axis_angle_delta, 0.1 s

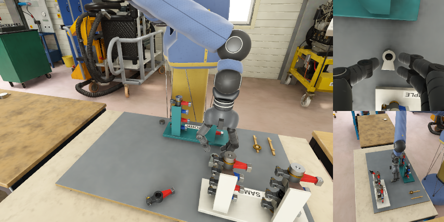R 862 -34 78, 0 0 -100, 29 96 0, 34, tips 0 -29 177, 15 28 178, -15 28 178. Base. Camera 1342 -215 525, -86 0 -51, 1 100 -1

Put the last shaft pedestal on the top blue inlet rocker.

position: -0.2 0.0 -1.1; gripper: 3.5; thumb: 0.0 -0.1 0.0; index: 0.0 0.0 0.0; middle: 0.0 0.1 0.0
base: 0.0 0.0 0.0
